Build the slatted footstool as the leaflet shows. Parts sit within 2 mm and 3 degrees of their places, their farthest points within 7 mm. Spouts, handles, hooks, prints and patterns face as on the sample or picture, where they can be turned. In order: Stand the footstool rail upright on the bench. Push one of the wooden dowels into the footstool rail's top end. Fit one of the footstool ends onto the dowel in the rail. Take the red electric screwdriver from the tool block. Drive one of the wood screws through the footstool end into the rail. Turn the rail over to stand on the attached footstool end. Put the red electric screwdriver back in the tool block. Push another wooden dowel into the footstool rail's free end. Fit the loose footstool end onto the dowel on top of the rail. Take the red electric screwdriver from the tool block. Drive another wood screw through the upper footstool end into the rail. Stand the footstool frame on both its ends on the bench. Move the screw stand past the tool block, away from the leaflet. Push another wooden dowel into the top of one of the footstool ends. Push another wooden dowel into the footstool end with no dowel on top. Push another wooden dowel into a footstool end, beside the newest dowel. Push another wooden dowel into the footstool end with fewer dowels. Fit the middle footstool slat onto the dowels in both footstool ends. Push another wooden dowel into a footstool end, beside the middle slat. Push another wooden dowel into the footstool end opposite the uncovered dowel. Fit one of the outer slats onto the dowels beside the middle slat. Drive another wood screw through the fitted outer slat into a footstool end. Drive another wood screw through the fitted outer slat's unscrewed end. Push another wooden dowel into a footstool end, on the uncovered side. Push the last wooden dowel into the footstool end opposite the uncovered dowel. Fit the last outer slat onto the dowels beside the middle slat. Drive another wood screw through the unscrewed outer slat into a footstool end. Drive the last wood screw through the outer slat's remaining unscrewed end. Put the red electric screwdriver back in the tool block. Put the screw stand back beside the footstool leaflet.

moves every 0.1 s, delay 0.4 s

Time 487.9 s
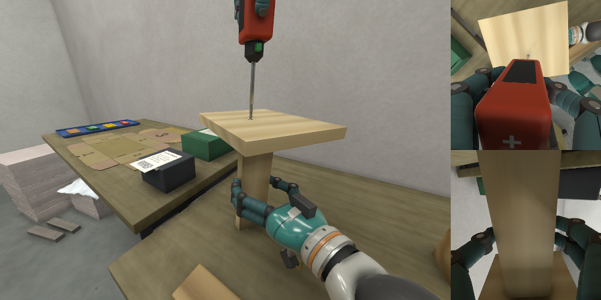C522 R516546321461500592408499461062t500458645i512538646m488538646e566545197 L511474320504600505517505402034t500523643i512471646m488472646e436412305 E536522

hold
hold
L498518502
hold
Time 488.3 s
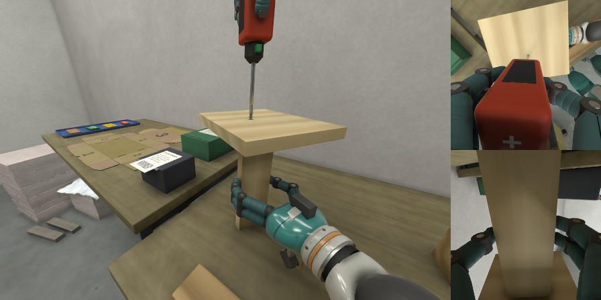C522 R516546321461500592408499461062t500458645i512538646m488538646e566545197 L511474320504600505517505402034t500523643i512471646m488472646e436412305 E536522

L498518501
hold
hold
L498518501
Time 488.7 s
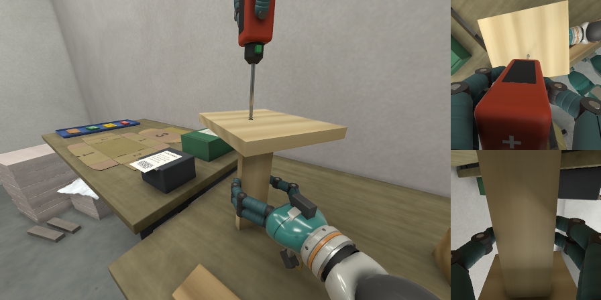C522 R516546321461500592408499461062t500458645i512538646m488538646e566545197 L511475320504600505517505402034t500523643i512471646m488472646e436412305 E536522

hold
L498518502
hold
hold
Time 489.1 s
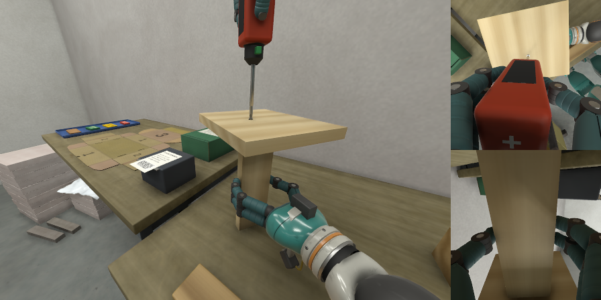C522 R516546321461499592408499461062t500458645i512538646m488538646e566545197 L511475320504600505517505402034t500523643i512471646m488472646e436412305 E536522

L498518501
hold
hold
hold
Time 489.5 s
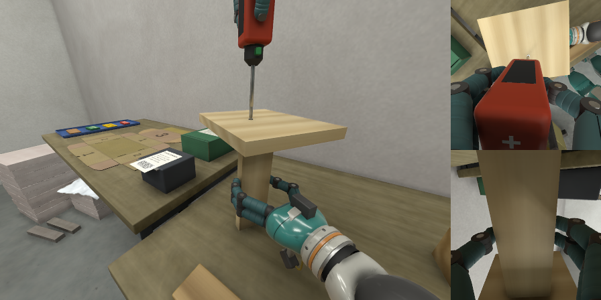C522 R516546321461499592408499461062t500458645i512538646m488538647e566545197 L511475320504600505517505402034t500523643i512471646m488472646e436412306 E536522

hold
hold
hold
hold
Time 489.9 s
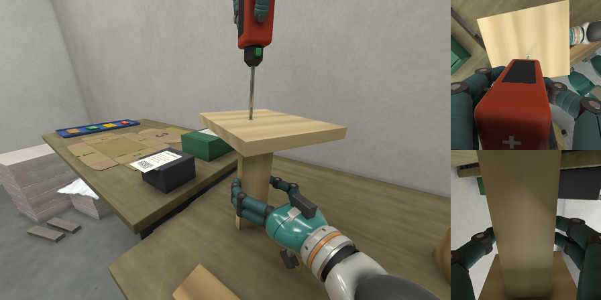C522 R516546321461499592408499461062t500458645i512538646m488538647e566545197 L511476320504600505518505402034t500523643i512471646m488472646e436412306 E536522

L499517501
hold
L498518501
hold
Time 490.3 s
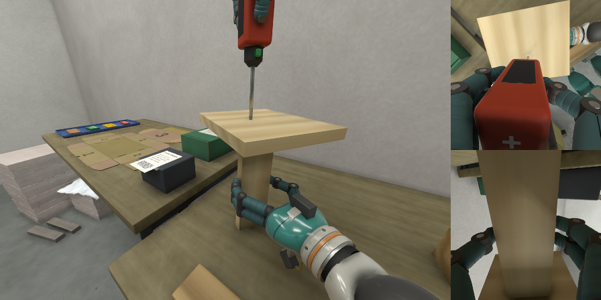C522 R516546321461500592408499461062t500458645i512538646m488538647e565545196 L511476320504600505518505402034t500523643i512471646m488472646e436412306 E536522

L498518502
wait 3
L498515501
L498512501
L499508501
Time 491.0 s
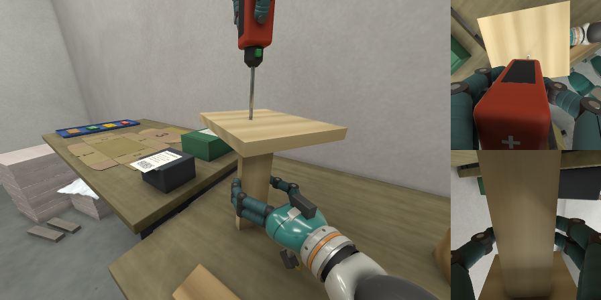C522 R516546321461499592408499461062t500458645i512538646m488538647e565545197 L511476320504600506518505402034t500523643i512471646m488472646e436412306 E536522

L499503501
L500496501
L500490500
L501486499
L501486499
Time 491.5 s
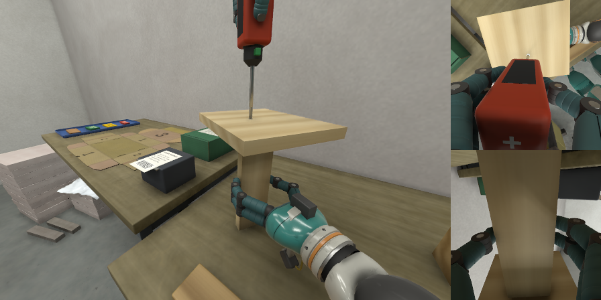C522 R516546321461500592408499461062t500459645i512538646m488538647e565545196 L511475320503600505518504402034t500523643i512471646m488472646e436412306 E536522

L500493500
L500498501
hold
hold
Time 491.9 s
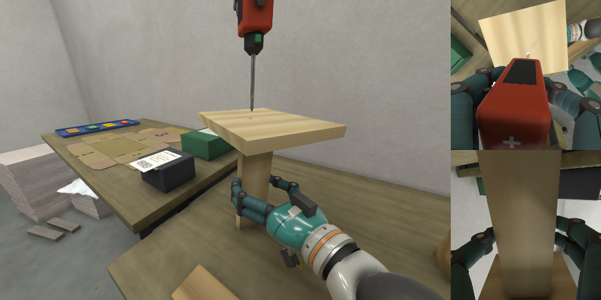C522 R516546321460500592408499460062t500458645i512538646m488538646e566544196 L511471320503600505516504401034t500523643i512471646m488472647e436411305 E536522

hold
hold
L501502500
L501503500e502499499
Le503498499
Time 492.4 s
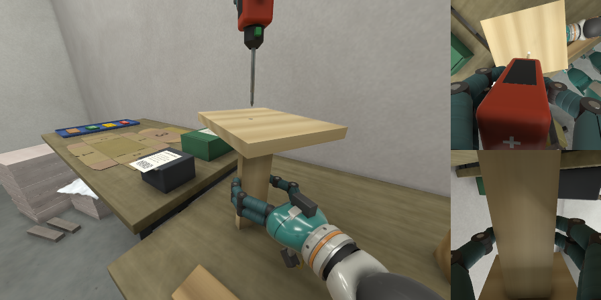C522 R516546321460500592408499460062t500458645i512538646m488538646e567544197 L511469320503600504516504401034t500523643i512471646m488472647e436411304 E536522

hold
hold
hold
hold
hold
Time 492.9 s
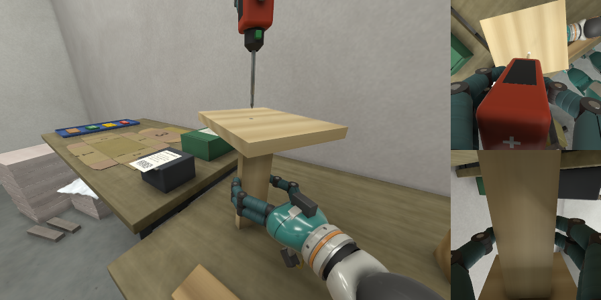C522 R516546321460499592408499460062t500458645i512538646m488538646e567544197 L511470320503600504516504401034t500523643i512471646m488472647e436411304 E536522

hold
hold
L500500500
Re505500502
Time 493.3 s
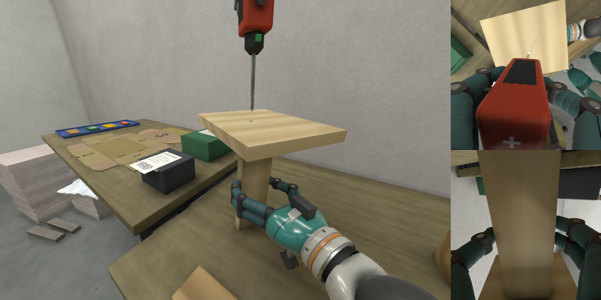C522 R516547321460499592408499460062t500458645i512538646m488538646e567544197 L511471320503600504516504401034t500523643i512471646m488472647e436412304 E536522

hold
hold
R501500500
Re503497501
hold
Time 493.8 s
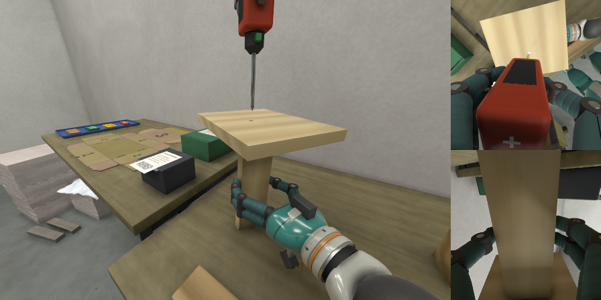C522 R516546321460499592408499460062t500458645i512538646m488538646e567543197 L511471320503600504515504401034t500523643i512471646m488472647e436411304 E536522

Re504498501
hold
Lm500541481
R500499500e503497501
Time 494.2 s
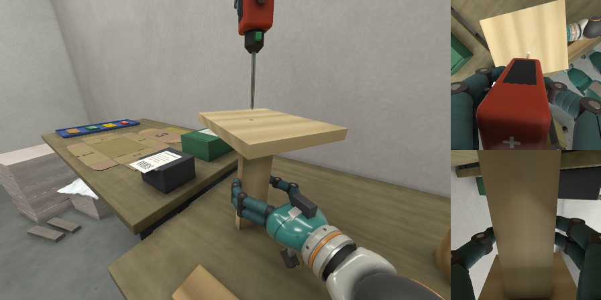C522 R516546321460500591409499460062t500458645i512538646m488538646e568543197 L511471320503600504516504401034t500523643i512471646m488472647e436412304 E536522

Re505497502
Re505497502
R500498499e506497502 L496501500
R500494499e508494503 L486501501
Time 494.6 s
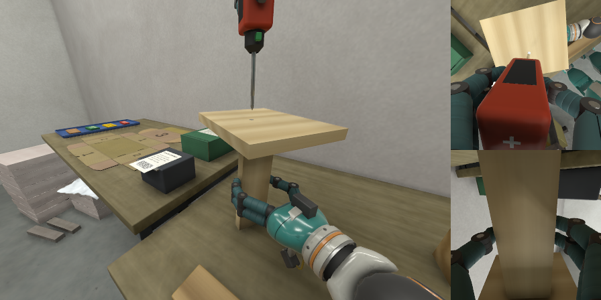C522 R516546321460500591409499460062t500458645i512538646m488538646e569543198 L511471320503600504516504401034t500523643i512471646m488472646e436411304 E536522

R499488500500500501500e512491506 L474504503
R499479501499500505500e516487510 L462507504
R498476501497500509500 L455509505
R497471502495500513500 L452511505e456516497
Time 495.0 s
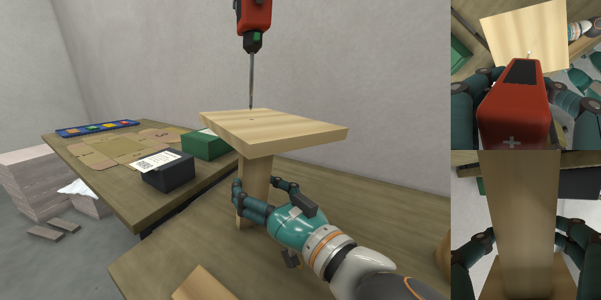C522 R516546320460500591409499460062t500458645i512538646m488538646e571541199 L510471321503600504516504401034t500523643i512471646m488472646e435411304 E536522

R496470502494500516500 L452514504e457518495
R496470502493501519500t500551478m500453485 L453515503e459524496
R496474503492502520500 L453514503t500454471i500536487m500538484e461530497
R497480502492501518500t500547479i500450481m500473490 L454511505
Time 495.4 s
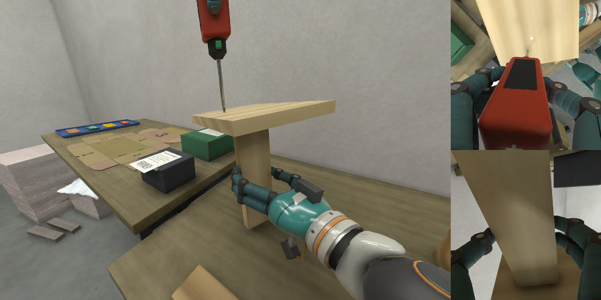C522 R516539320460500591409491460064t500458645i512537646m488541646e577537202 L493473323504600506516505401034t500523643i512472646m488472646e421415304 E536522

R497485501492501517500t500472512i500525508m500528510 L453509505
R497485501493501517500t500468514 L454508505t500455471i500537484m500539483
R498489501495501512500t500468513i500529509m500529509 L468505504
R499496500498500505500t500485504i500516503m500514503
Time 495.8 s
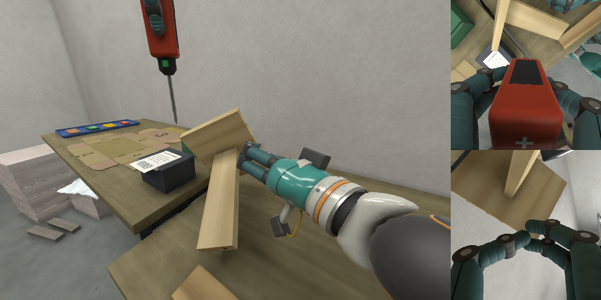C522 R514528321460499591414467462000t500497632i512507638m488503636e582531207 L476478325503600505516505401035t500525644i512473645m488473645e402426302 E536522

Ri500506501 L500499500
hold
Rt500499500
hold
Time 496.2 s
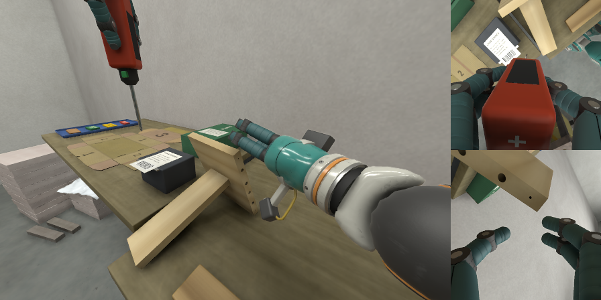C522 R513522322461500592424445467043t500470645i512530646m488530646e583530209 L457483327503600504516504401035t500524644i512472646m488472646e388438297 E536522

Rt500495500i500504500m500504500
R500498499496502500500t500487500i500512500m500513500
R501496498492503499500t500480500i500520500m500521500
R501495498488505498500t500482500
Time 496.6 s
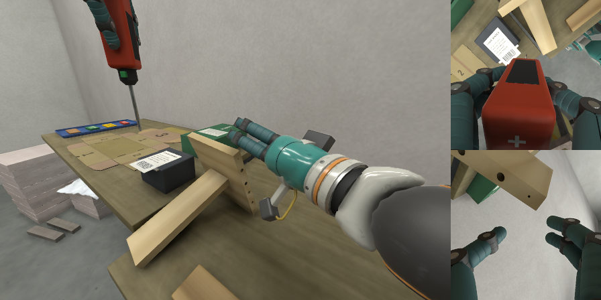C522 R513522321460499592424444467049t500467645i512533647m488532646e582530209 L457482327503600504516504401035t500524644i512472646m488472646e388438297 E536522

R502495497485507497500
R501494496484507497500
R501494496484507497500i500502500
R501494496484507497500
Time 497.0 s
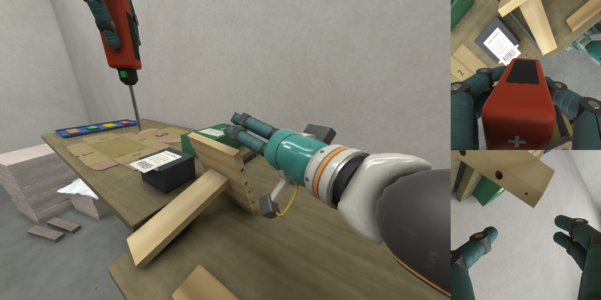C522 R513521321463507593422443474077t500452646i512547647m488547647e585526211 L457482327503600504516504401035t500524644i512472646m488472646e388438297 E536522

R500494496484507497500
R499494496484508497500
R499493495484508497500
R499494494484508497500
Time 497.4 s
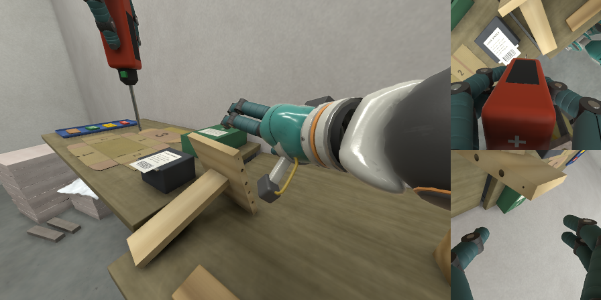C522 R514519319474530592418442496091t500445646i512553647m488554646e589515220 L457482327503600504516504401035t500524644i512472646m488472646e388438297 E536522

R499494494485509496500
R498494494485509496500
R498494494485509496500
R498494494485509496500
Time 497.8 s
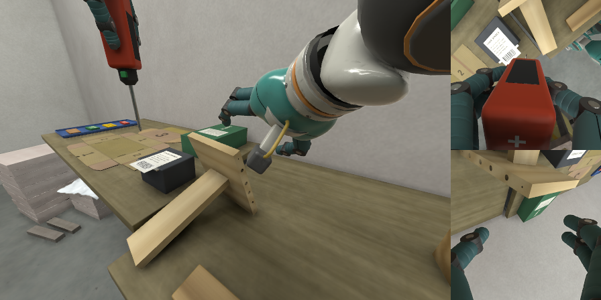C522 R514517317486552584417448518092t500445646i512554647m488554646e587505230 L457482327503600504516504401035t500524644i512472646m488472646e388438297 E536522

R498494493485509496500
R498494493485509497500e480480517
R498494494485510496500e480479516
R498494494486510496500e480476516
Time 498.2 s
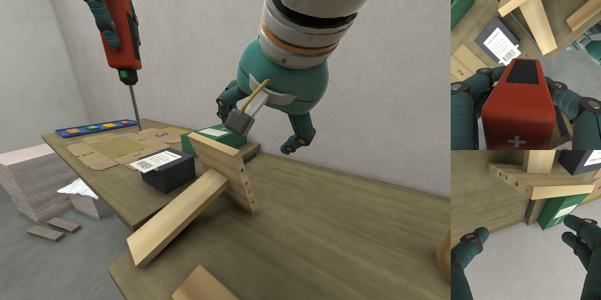C522 R513516314499570571418459540092t500445646i512554647m488554646e580496240 L457482327503600504516504401035t500524644i512472646m488472646e388438297 E536522

R498495494486509495500e481472514
R498495494486509495500e481470513
R498494494486510496500e481471510
R498496495488508497500e484475508
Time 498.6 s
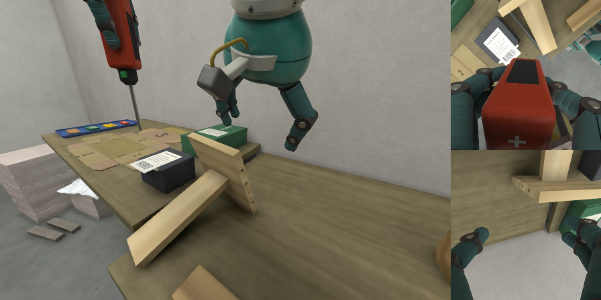C522 R513514311512584553423475558092t500445646i512554647m488554646e571488247 L457482327503600504516504401035t500524644i512472646m488472646e388438297 E536522

R499496496492506497500e489478505
R499499498495503499500e494488503
hold
R500500500500500500500
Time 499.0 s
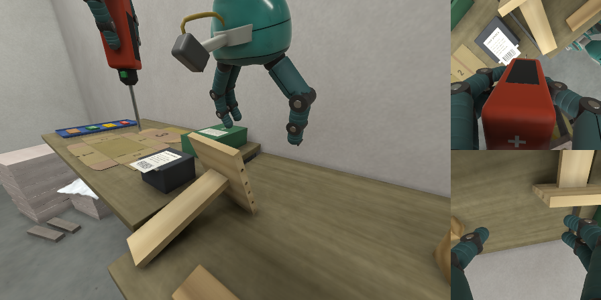C522 R512512307524592531431494572092t500445646i512554647m488554646e563476253 L457482327503600504516504401035t500524644i512472646m488472646e388438297 E536522

hold
hold
B499503500
B496509500
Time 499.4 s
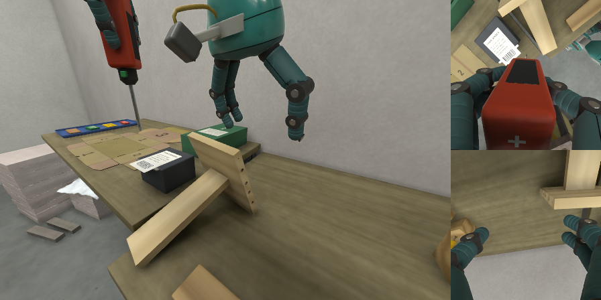C522 R512511306527593524434500575092t500445646i512554647m488554646e560470254 L457482327503600504516504401035t500524644i512472646m488472646e388438298 E536522

B493516500
B491523500
B490528501
B488531501
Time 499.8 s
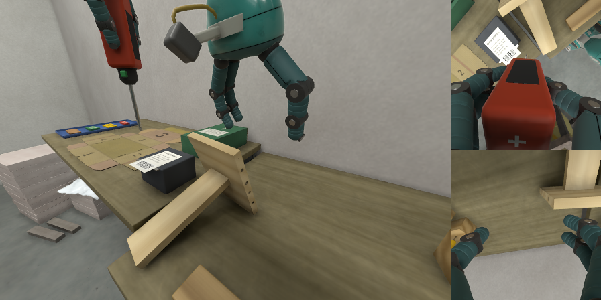C522 R512511306527593525434499575092t500445646i512554647m488554646e559470254 L457482327503600504516504401035t500524644i512472646m488472646e388438298 E536522

B487533500
B486534500
B487534500
B487532501
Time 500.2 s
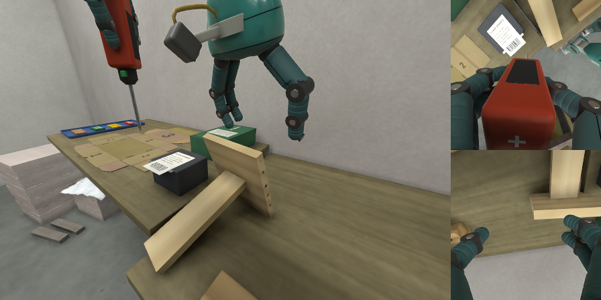C522 R512511307527593525434499575092t500445646i512554647m488554646e562470254 L457482327503600504516504401035t500524644i512472646m488472646e390438297 E536522

R501500500 B488529501
B490524500
B493519500
B495513500
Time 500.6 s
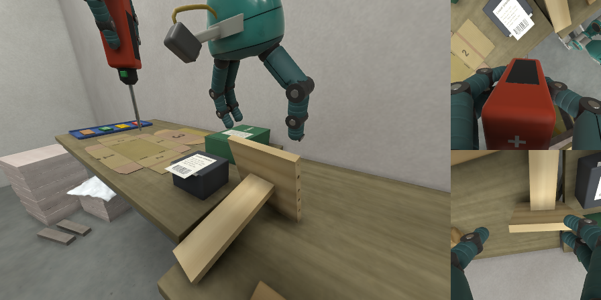C522 R512511307527593525434499575092t500445646i512554647m488554646e562470254 L457482327503600504516504401035t500524644i512472646m488472646e390438297 E536522

B497507500
hold
hold
hold
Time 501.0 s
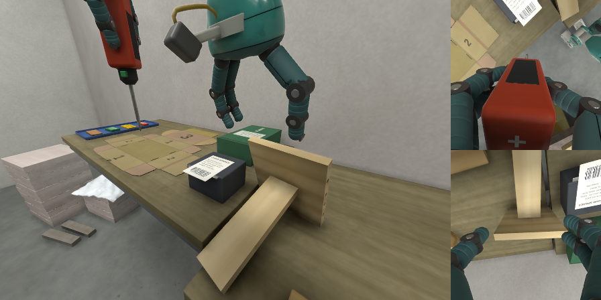C522 R512511306527593525434500575092t500445646i512554647m488554646e561470254 L457482327503600504516504401035t500524644i512472646m488472646e389438297 E536522

hold
hold
hold
hold
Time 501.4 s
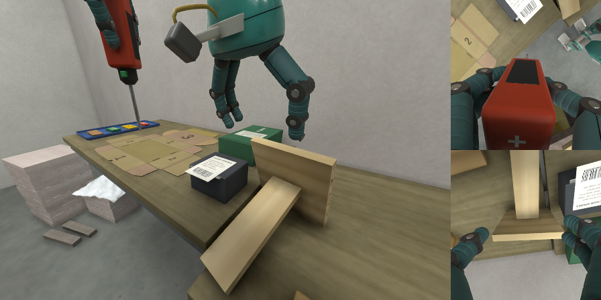C522 R512511306527593525434499575092t500445646i512554647m488554646e560470254 L457482327503600504516504401035t500524644i512472646m488472646e388438298 E536522

R500502500
R500510500e502499500
R500520500e503497499
R500531500e503497499
R500539500e502506499
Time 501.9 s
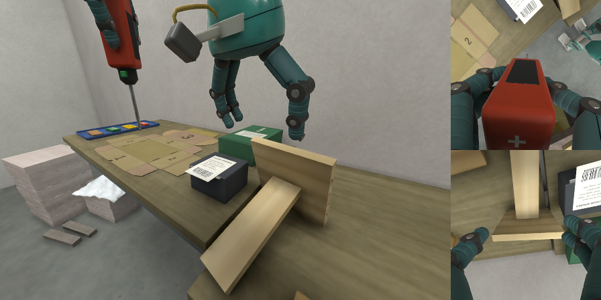C522 R512511306527593525434499575092t500445646i512554647m488554646e560470254 L457482327503600504516504401035t500524644i512472646m488472646e388438298 E536522

R502543501e501518499
R503542503e501522498
R506542506
R509540508
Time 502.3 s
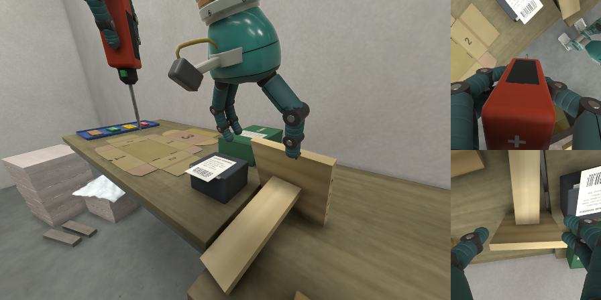C522 R512519307527593525434499575092t500445646i512554647m488554646e561469254 L457482327503600504516504401035t500524644i512472646m488472646e388438297 E536522

R509532507 Lt500456470i500538484
R507524506
R504513503
R501504501
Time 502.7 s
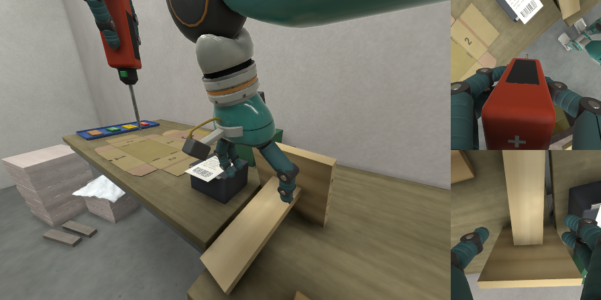C522 R513538308527593525434500575092t500445646i512554647m488554646e561478253 L457482327503600504516504401035t500524644i512472646m488472646e388438298 E536522

hold
hold
R500504500
R501510501
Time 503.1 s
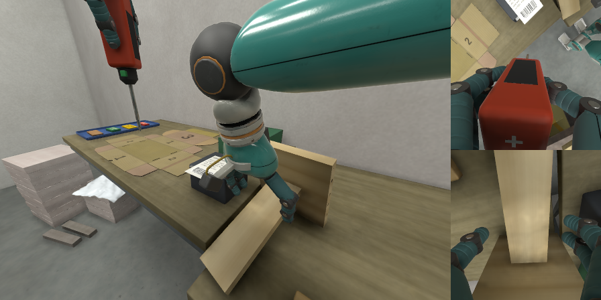C522 R516549311527593525434499575092t500445646i512554647m488554646e561484252 L457482327503600504516504401034t500523643i512472647m488472647e388438297 E536522

R503515503500500501500
R504517504
R504515504
R503512503
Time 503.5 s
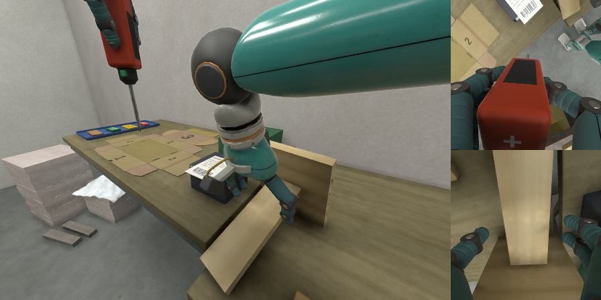C522 R516550311527593525434499575092t500445646i512554647m488554646e561484252 L457482327503600504516504401034t500523643i512471647m488471647e388438297 E536522

R502508502
R502506501
hold
R500501500
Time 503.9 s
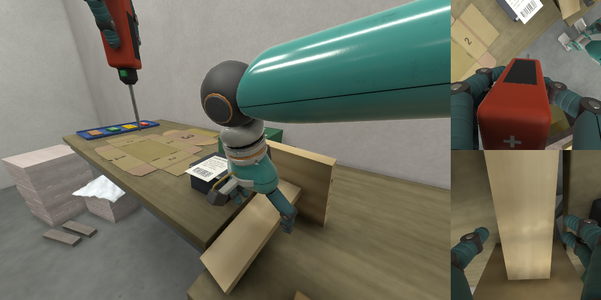C522 R518557313526593525434499575092t500445646i512554647m488554646e560488252 L457482327503600504516504401034t500523643i512471647m488471647e388438298 E536522

hold
hold
Rt500506500i500497500m500495500
Rt500514500i500489500m500488500
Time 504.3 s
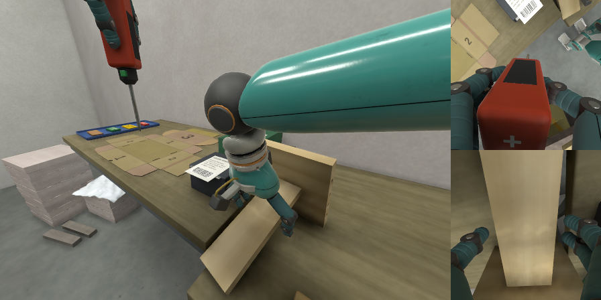C522 R518559313526593525434499575092t500445646i512554647m488554646e560489251 L457482327503600504516504401034t500523643i512471647m488471647e388438298 E536522

Rt500513500i500489500m500488500
Ri500489500m500488500
Ri500488500m500488500
Rt500499500i500494500m500494500
Rt500522497i500481497m500480497
Rt500543487i500469492m500467491
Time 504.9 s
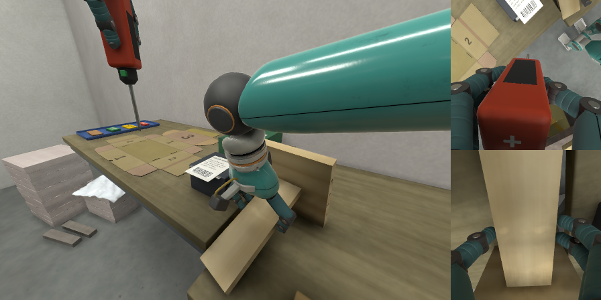C522 R518559313526593525434499575070t500456646i512545647m488543646e560489251 L457482327503600504516504401034t500523643i512471647m488471647e388438298 E536522

Rt500548482i500464489m500463488
Rt500549480i500460487m500459486
Rt500551478i500458486m500456485
hold
